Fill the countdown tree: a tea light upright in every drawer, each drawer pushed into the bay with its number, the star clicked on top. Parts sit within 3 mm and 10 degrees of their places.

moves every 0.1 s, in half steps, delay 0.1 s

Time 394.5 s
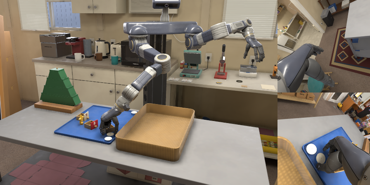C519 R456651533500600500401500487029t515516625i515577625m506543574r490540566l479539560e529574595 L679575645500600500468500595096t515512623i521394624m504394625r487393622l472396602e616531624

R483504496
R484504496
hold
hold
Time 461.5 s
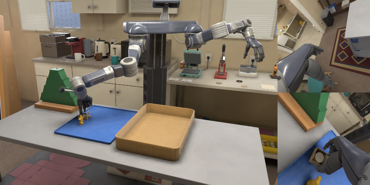C519 R411647591500600500504500600038t515510624i515584626m506543573r490540564l478540557e482577588 L679575645500600500468500595096t515512623i521394624m504394625r487393622l472396602e616530624

Rl500500501
R504502499502500506500
R508500500502500516500
R512500499502500524500l501499501
R514502498501500529500e558516501
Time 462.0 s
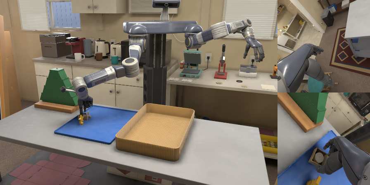C519 R412647591492600501504500600039t515509624i515584626m506543574r490540566l478540558e489580588 L679575645500600500468500595096t515512623i521394624m504394625r487393622l472396602e616530624

R514504498500500531500e561516505
R516504498500500533500
R516508498502500532500
R514512496502500531500
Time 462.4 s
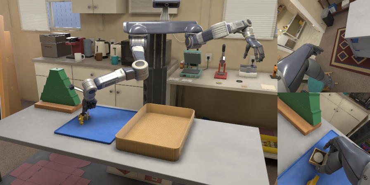C519 R414647591471596501504500600039t515509624i515584626m506543574r490540566l479539559e499583589 L679575645500600500468500595096t515512623i521394624m504394625r487393622l472396602e616530624

R514516496501500527500
R514520498502500524500
R512518497501500520500
R510516497500500516500
